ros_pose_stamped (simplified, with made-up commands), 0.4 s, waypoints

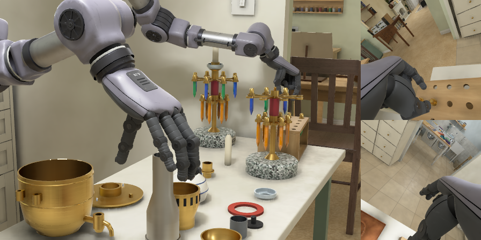R 600 -440 270, 0 0 -100, 100 0 0, 96, tips 15 -12 123, 26 105 124, 5 106 125, -16 106 122, -40 102 103. L 458 652 182, -1 -1 -100, -76 -65 1, 12, tips 15 -28 124, 22 -65 126, 5 -43 74, -11 -40 66, -27 -37 60. Base. Camera 989 -1107 506, -45 86 -22, 88 47 1
right_pose: {position: {x: 0.5998, y: -0.4403, z: 0.2702}, orientation: {x: 0.707, y: 0.707, z: -0.001, w: 0.001}}
right_gripper: {position: 0.0960}
right_thumb: {thumb_x: 0.0150, thumb_y: -0.0120, thumb_z: 0.1231}
right_index: {index_x: 0.0259, index_y: 0.1054, index_z: 0.1244}
right_middle: {middle_x: 0.0050, middle_y: 0.1063, middle_z: 0.1253}
right_ring: {ring_x: -0.0161, ring_y: 0.1062, ring_z: 0.1217}
right_little: {little_x: -0.0397, little_y: 0.1020, little_z: 0.1032}
left_pose: {position: {x: 0.4580, y: 0.6521, z: 0.1824}, orientation: {x: 0.909, y: -0.417, z: -0.001, w: 0.004}}
left_gripper: {position: 0.0116}
left_thumb: {thumb_x: 0.0152, thumb_y: -0.0276, thumb_z: 0.1241}
left_index: {index_x: 0.0221, index_y: -0.0653, index_z: 0.1257}
left_middle: {middle_x: 0.0050, middle_y: -0.0432, middle_z: 0.0737}
left_ring: {ring_x: -0.0113, ring_y: -0.0402, ring_z: 0.0657}
left_little: {little_x: -0.0270, little_y: -0.0375, little_z: 0.0596}
base: {forward: 0.0000, left: 0.0000, turn_left: 0.000}

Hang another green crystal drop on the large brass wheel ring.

right_pose: {position: {x: 0.6000, y: -0.4401, z: 0.2703}, orientation: {x: 0.707, y: 0.707, z: 0.000, w: 0.000}}
left_pose: {position: {x: 0.4930, y: 0.7148, z: 0.1500}, orientation: {x: 0.911, y: -0.412, z: -0.001, w: -0.001}}
left_gripper: {position: 0.0113}
left_thumb: {thumb_x: 0.0154, thumb_y: -0.0278, thumb_z: 0.1241}
left_index: {index_x: 0.0227, index_y: -0.0653, index_z: 0.1257}
left_middle: {middle_x: 0.0050, middle_y: -0.0432, middle_z: 0.0738}
left_ring: {ring_x: -0.0115, ring_y: -0.0399, ring_z: 0.0650}
left_little: {little_x: -0.0273, little_y: -0.0374, little_z: 0.0596}
